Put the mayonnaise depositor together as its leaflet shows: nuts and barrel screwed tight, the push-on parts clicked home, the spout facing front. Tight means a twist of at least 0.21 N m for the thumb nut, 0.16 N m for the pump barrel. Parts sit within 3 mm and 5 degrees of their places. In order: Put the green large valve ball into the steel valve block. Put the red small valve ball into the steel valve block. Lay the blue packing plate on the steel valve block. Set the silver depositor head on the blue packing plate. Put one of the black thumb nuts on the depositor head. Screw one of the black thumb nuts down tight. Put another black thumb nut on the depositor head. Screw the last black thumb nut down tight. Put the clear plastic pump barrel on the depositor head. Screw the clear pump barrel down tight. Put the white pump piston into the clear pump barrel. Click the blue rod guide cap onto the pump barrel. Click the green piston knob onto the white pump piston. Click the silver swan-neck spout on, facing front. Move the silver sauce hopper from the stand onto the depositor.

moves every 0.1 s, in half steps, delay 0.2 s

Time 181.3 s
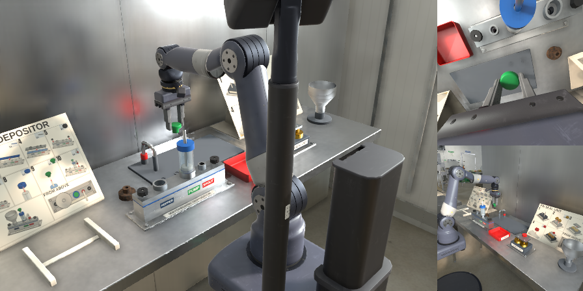C527 R463637553499600500425500434038e517565488

R524442427
R523454433
R519470447
R511486465
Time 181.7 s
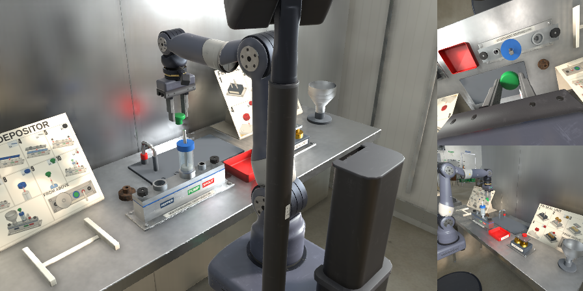C527 R468624537499600500425500434038e527561475

R505494485
hold
hold
hold
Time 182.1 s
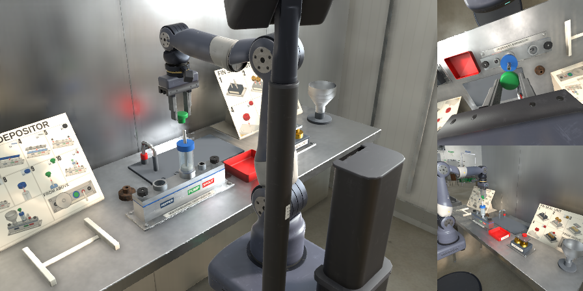C527 R470621531500600500425500434038e529561472

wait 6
R500500500
hold
R502500500
hold
R502500500
R505502497
R507504493
